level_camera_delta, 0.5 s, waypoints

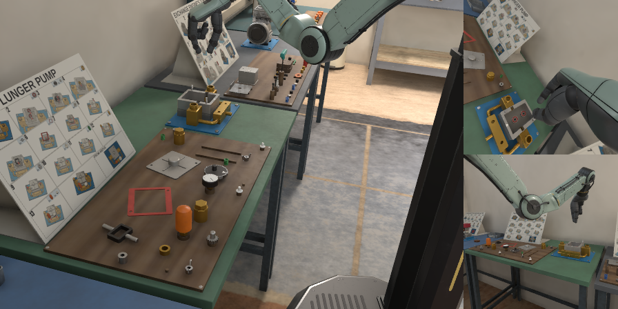R -61 433 1459, 0 100 0, -97 0 -24, 5, tips 20 39 149, 21 74 150, 8 53 90, -14 48 80. Base. Camera 1458, 3 48 88, 100 -6 0

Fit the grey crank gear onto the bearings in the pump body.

R510480460501500500504t500497500i500502500m500500500r500500500 B501500500
